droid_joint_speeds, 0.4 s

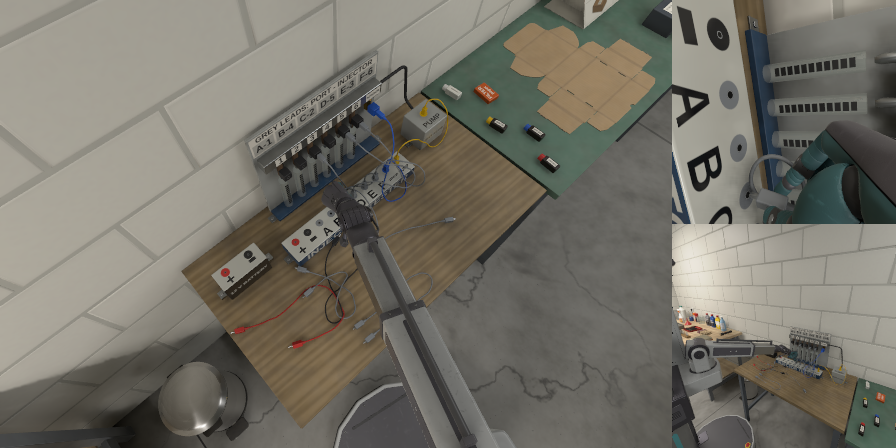R joints 11 75 168 -2 -24 -53, 813 -169 859, 29 -56 -77, 88 48 -2, 0, tips 15 36 123, 16 60 122, 7 33 70, -8 29 64, -17 31 56. Torso joints 696. Base. Camera 291 129 1949, 38 -20 -90, -50 -87 -2

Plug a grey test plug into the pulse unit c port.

[0.14, 0.00, 0.002, 1.16, -0.21, -1.63, 1.00, 0.003, 0.021, -0.011, 0.005, -0.022, -0.009, 0.000, 0.000, 0.000, 0.000, 0.000, 0.000, 0.000, 0.000, 0.000, 0.000, 0.000, 0.000, 0.000]
